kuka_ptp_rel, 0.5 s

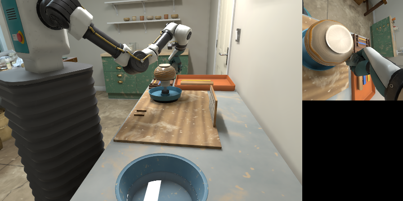R joints 40 22 81 43 -102 -79, 564 -343 164, 22 -25 -94, 21 96 -21, 0, tips 16 47 120, 23 59 125, 4 57 125, -12 53 121, -27 55 109. Torso joints 449. Base. Camera -405 -890 412, 73 58 -36, 60 -80 -5

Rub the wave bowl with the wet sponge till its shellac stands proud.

PTP_REL {A1 -1.40, A2 1.46, A3 1.89, A4 0.90, A5 0.98, A6 2.67}
SET_base({forward 0.0, left -0.4, turn_left 0.04})
